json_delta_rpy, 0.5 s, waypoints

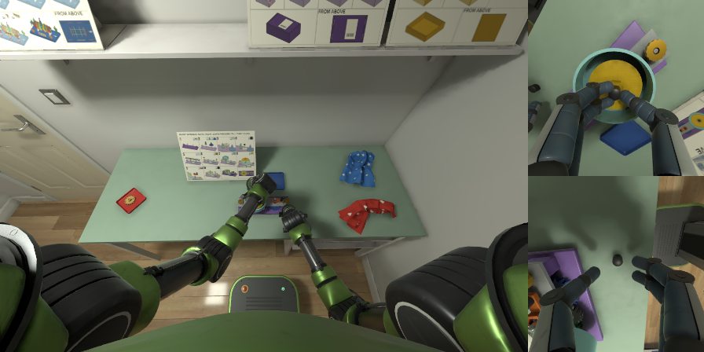R 424 -114 848, 0 1 -100, -100 -2 0, 44, tips 0 -31 146, 12 30 146, -12 30 146. L 539 46 895, -4 2 -100, 75 66 -2, 7, tips 0 13 145, 12 -12 147, -12 -9 146. Base. Head 0 57. Camera 103 -1 1795, 54 0 -84, 0 -100 0

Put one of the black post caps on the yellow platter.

{"right": {"position": {"x": -0.2, "y": 0.3, "z": 0.2}, "thumb": {"thumb_x": 0.0, "thumb_y": -0.5, "thumb_z": -0.1}, "index": {"index_x": 0.0, "index_y": 0.8, "index_z": -0.1}, "middle": {"middle_x": 0.0, "middle_y": 0.1, "middle_z": -0.1}}, "left": {"position": {"x": -0.2, "y": 0.6, "z": -6.7}, "grip": 0.00, "thumb": {"thumb_x": 0.0, "thumb_y": -10.9, "thumb_z": -5.1}, "index": {"index_x": 0.0, "index_y": 12.9, "index_z": -5.0}, "middle": {"middle_x": 0.0, "middle_y": 6.3, "middle_z": -2.4}}, "base": {"forward": 0.2, "left": -0.1, "turn_left": 0.0}}
